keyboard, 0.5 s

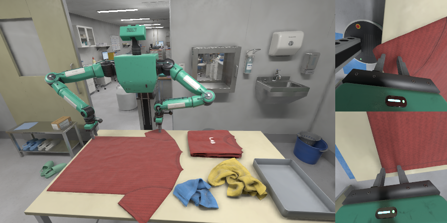R -597 654 1007, 0 100 1, -7 1 -100, 35. L -84 653 1069, 0 100 0, -8 0 -100, 35. Base. Camera 679, -2 42 91, 100 4 0

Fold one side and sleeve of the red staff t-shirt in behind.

R> f3 L> f3 w1
